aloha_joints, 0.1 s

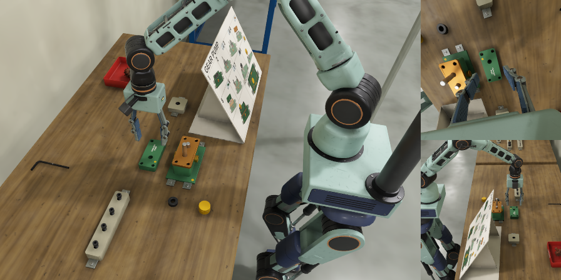R joints 21 41 36 96 -28 53 -64, 551 43 93, 0 0 -100, 100 -1 0, 69. Torso joints 408. Base. Camera 254 703 822, 12 -68 -72, -98 -21 3
[0.373, 0.710, 0.635, 1.669, -0.497, 0.933, -1.110, 0.50, 0.408, 0.000, 0.000, 0.000]

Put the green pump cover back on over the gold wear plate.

[0.359, 0.734, 0.614, 1.686, -0.521, 0.882, -1.092, 0.50, 0.408, 0.000, 0.000, 0.000]
